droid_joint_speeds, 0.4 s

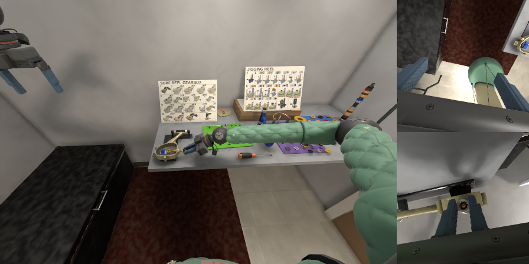R joints 75 45 -101 115 -68 21 -47, 629 28 853, 2 87 -50, -100 2 0, 20. L joints 128 76 -107 113 106 -105 37, 603 499 1233, 0 0 -100, 0 -100 0, 110. Torso joints 657. Base. Head -4 41. Camera 128 -4 1427, 75 -5 -66, -7 -100 0

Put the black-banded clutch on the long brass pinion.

[0.07, -0.08, -0.08, -0.01, -0.04, -0.07, 0.09, 1.00, 0.00, 0.00, 0.00, 0.00, 0.00, 0.00, 0.00, 0.00, -0.001, 0.000, 0.000, 0.000, 0.00, 0.00]
